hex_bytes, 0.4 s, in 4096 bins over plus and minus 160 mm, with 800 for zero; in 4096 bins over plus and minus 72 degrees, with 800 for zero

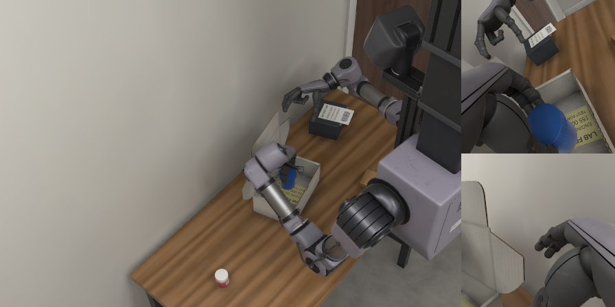R 121 1516 1491, -40 72 -57, -92 -34 22, 88, tips 15 -5 124, 25 98 125, 5 98 125, -11 40 66, -27 38 59. L 64 1530 1246, -1 100 1, -31 1 -95, 47, tips 15 -13 124, 23 -76 125, 5 -74 125, -12 -43 56, -28 -40 51. Base. Camera 1702, -6 75 66, 100 8 0

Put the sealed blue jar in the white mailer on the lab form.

81188B8377E684F83314E8008008008008008008008008008008008008008008007F97ED82C7F6804808AB3800800800800800800800800800800800800800800800800800800
